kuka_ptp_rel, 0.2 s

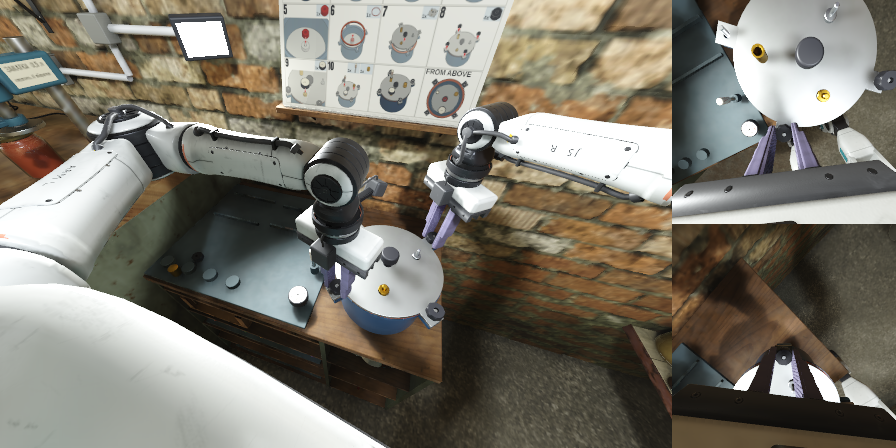R joints 100 6 -107 62 -74 81 99, 551 -30 166, 0 0 -100, -71 -70 0, 28. L joints 87 39 -87 126 89 -92 -105, 343 123 166, 0 -1 -100, -20 -98 0, 28. Torso joints 318. Base. Head 25 46. Camera 143 34 568, 63 29 -72, 42 -91 0

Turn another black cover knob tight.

R: GRIP(38.6)
L: GRIP(38.9)
